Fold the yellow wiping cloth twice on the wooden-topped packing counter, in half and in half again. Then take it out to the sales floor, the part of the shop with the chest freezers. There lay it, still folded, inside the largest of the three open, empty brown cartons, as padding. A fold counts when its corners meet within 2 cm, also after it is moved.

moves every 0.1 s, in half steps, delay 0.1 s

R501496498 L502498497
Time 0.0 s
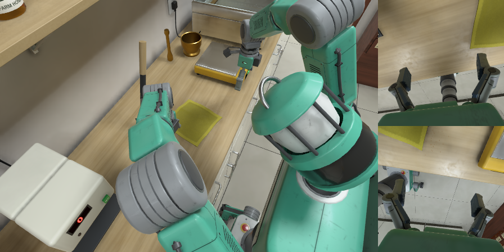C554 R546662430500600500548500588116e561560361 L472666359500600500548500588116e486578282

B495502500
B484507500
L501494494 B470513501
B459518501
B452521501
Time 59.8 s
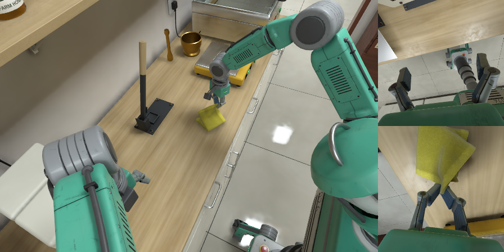C554 R521692423500600500439500579003e576581389 L460622289500600500548500588116e502565214

R471508498501484498500
R474512500500486500500
R483516501499490502500
R492518505
R500518504
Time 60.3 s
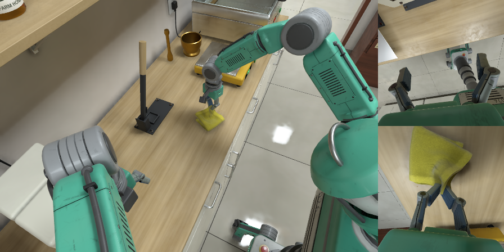C554 R514696424500600500430500571003e571587391 L460622289500600500548500588116e502565214

R506514506
R510510506
R512508507
R511508505
R510506504
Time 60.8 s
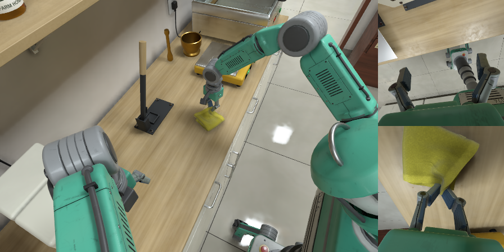C554 R516700426500600500430500571003e571590393 L460622289500600500548500588116e502565214

R508504502
hold
hold
hold
R504492500503502502500
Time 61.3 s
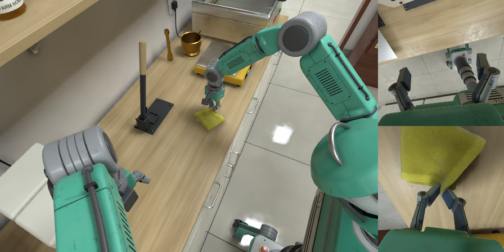C554 R517702427500600500429500571003e571590394 L460622289500600500548500588116e502565214

R506490501507502504510
R503488502507502504507
R500490504505502503517
R497492505
R495492504500500500518
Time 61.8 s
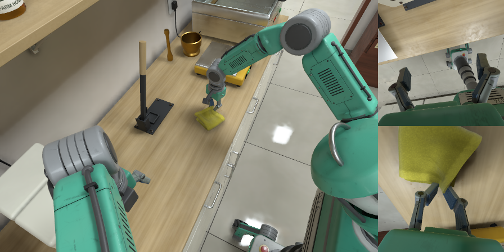C554 R517701428497600504431495572011e572588392 L460622289500600500548500588116e502565214

R495492504
R495490504500500500522
R492478505500502500500
R488464500498504499533
R477458488498504496500
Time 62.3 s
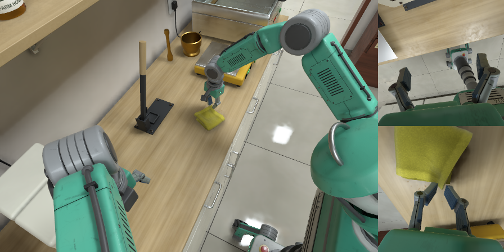C554 R515698430497600504432496573028e572588393 L460622289500600500548500588116e502565214

R465462476496506495510
R464470475495506497500
R472478480497504498500
R487488487
hold
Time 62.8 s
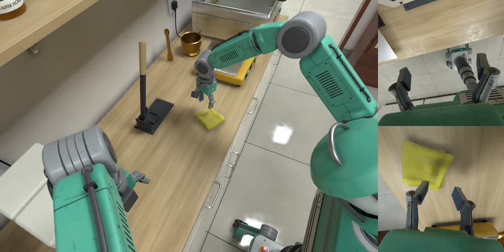C554 R507690425500600500435500576050e569588389 L460622289500600500548500588116e502565214

hold
hold
R510502487503500502503
R518506474506502506507
R528510458509504508500
R533516450513504510511
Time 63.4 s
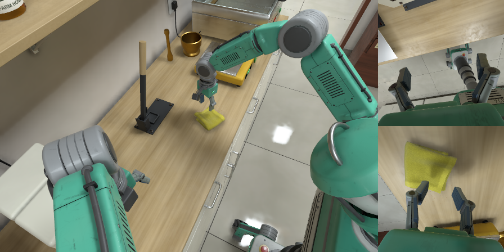C554 R509691423499600502435497576050e569585387 L460622289500600500548500588116e502565214

R536520445513504510500
R534518448513502510503
R529514457511502509500
R523510467507502507500
R513504482
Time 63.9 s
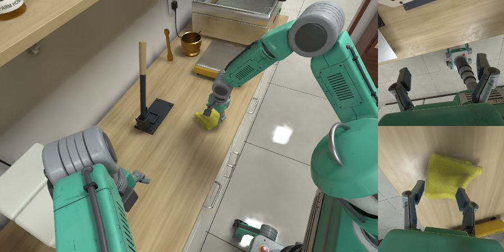C554 R518697410489599513438483577064e570577376 L460622289500600500548500588116e502565214

hold
hold
hold
hold
R502508497
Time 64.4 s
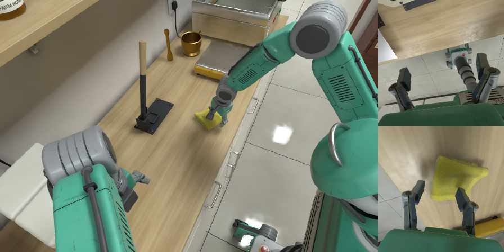C554 R519698408488598515439481577064e570576374 L460622289500600500548500588116e502565215

R502528497
R502540497
R500536500
R500524500
R502512501
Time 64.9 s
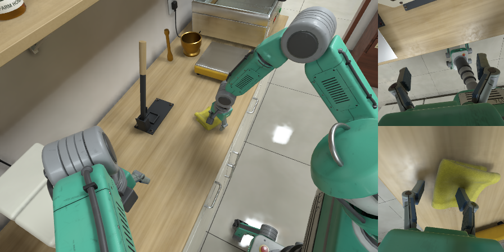C554 R519705408488598515439481577065e566580375 L460622289500600500548500588116e502565214

R502508501
R501504503502502501500
hold
hold
R499504502502500501483
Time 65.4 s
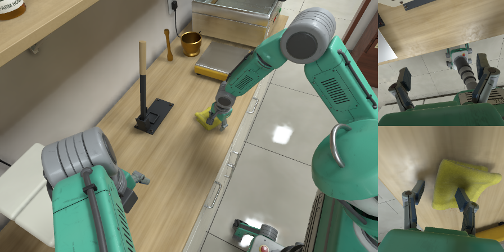C554 R520705408489598515439482577064e565580375 L460622288500600500548500588116e502565215

R497504505
R493502512502500501467
R491502515
R491500515502500501460
R493498512500500500500
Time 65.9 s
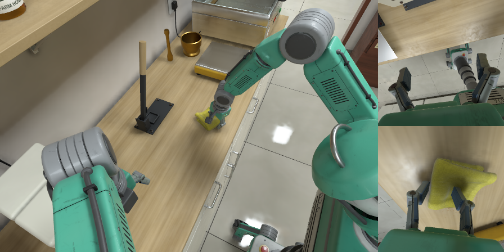C554 R518705409488598515439481577035e565581376 L460622288500600500548500588116e502565215

R494500510498500499490
R493500512500500500491
R493500512500500500493
R495500509500500500493
R500500504500500500493
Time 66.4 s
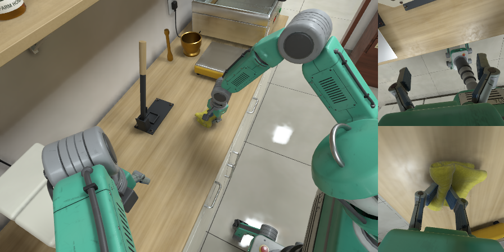C554 R515704413488598515439481577014e565582378 L460622289500600500548500588116e502565215

R501500503
hold
hold
hold
R497482505
R492466514
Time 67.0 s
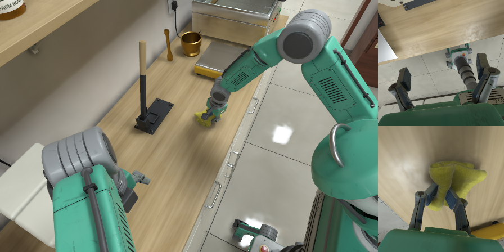C554 R515704413488598515439481577012e565582378 L460622289500600500548500588116e502565215

R485448521
R482438526502500501500
R483444524511500509500
R485460521520500517500
R488474516529500522500
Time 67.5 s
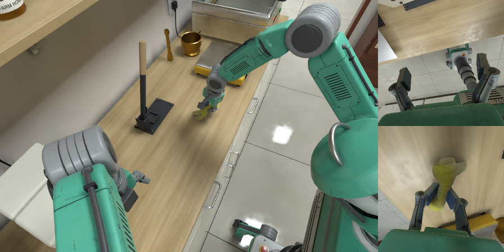C554 R511692419486597518440477576012e569578378 L460622289500600500548500588116e502565214

R488478516532500524500
R488482516532500524500
R488482516532500524500
R488484516534500525500
R486484515532500524500
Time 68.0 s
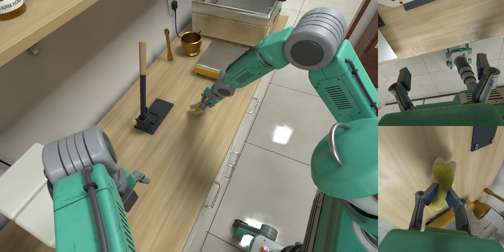C554 R507687424466584542448446566012e563576362 L460622289500600500548500588116e502565214

R488486512528500520500
R492486509521500515500
R497492505513500510500
hold
hold
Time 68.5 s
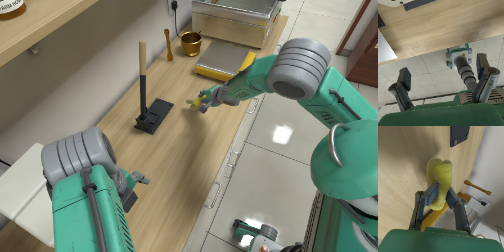C554 R504684427454567558458426553012e552582347 L460622289500600500548500588116e502565215

hold
R503496499
hold
hold
hold
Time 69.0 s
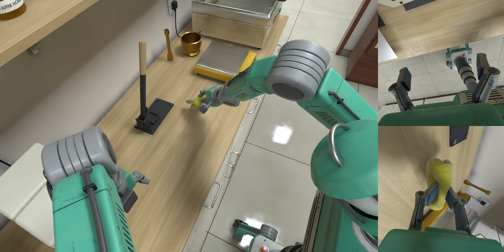C554 R504684427454567558458426553012e552582346 L460622289500600500548500588116e502565214

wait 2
R511506490500500500500
R520516479498500499500e497504498
R527524467498502496500e498502499
R530528462496502495500e499500502
R532532459495500497500e500500507
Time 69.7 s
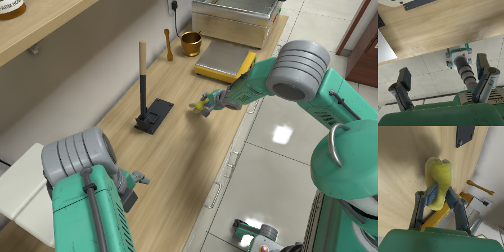C554 R507688423455569557457427554012e552582346 L460622289500600500548500588116e502565214

R532532459493498496500e503498514
R530528462491500492500e506498513
R528526466489500491500e504498512
R527526467487500490500e503500511
R524524468486500492500
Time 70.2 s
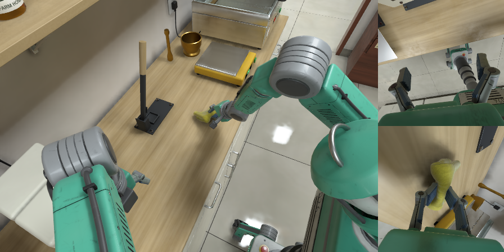C554 R515697413460575552453434559012e553581348 L460622289500600500548500588116e502565215

R521520473488500493500
R517514480491500495500
R509506489
R505500496497500498500
hold
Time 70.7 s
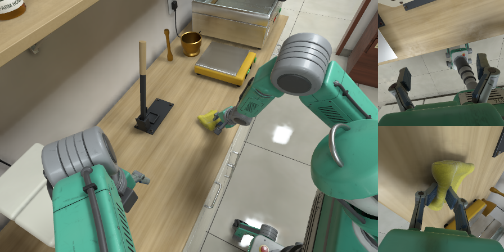C554 R520702407464581546450441564012e554581349 L460622289500600500548500588116e502565215

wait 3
R502498501
hold
R502498501
hold
hold
R503496499
R503496499500500500510
R504494498
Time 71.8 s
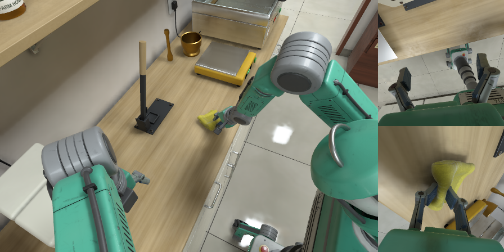C554 R520702407464582545450442564012e554580350 L460622289500600500548500588116e502565215

R504492498
R504490498
R504492498498500499515
R504494498
R502492497498500499514
